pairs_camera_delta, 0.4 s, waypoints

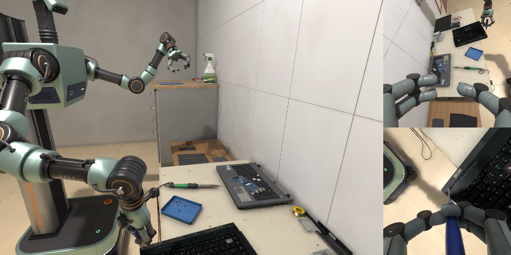R -152 311 565, -5 86 51, 85 30 -43, 0, tips 0 -8 128, 12 0 127, -12 11 133. L -51 -313 1061, 37 83 -42, -92 40 -4, 26, tips 0 22 130, 12 -21 131, -12 -21 131. Camera 575, -1 -95 -30

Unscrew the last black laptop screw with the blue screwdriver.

R: position x=-7 y=-8 z=+11 rotation rx=-3.2 ry=+41.7 rz=+25.9 thumb thumb_x=+0 thumb_y=+15 thumb_z=-10 index index_x=+0 index_y=-8 index_z=-5 middle middle_x=+0 middle_y=-19 middle_z=-12 | L: position x=+0 y=+0 z=+0 grip=+1 thumb thumb_x=+0 thumb_y=+0 thumb_z=+0 index index_x=+0 index_y=+0 index_z=+0 middle middle_x=+0 middle_y=+0 middle_z=+0
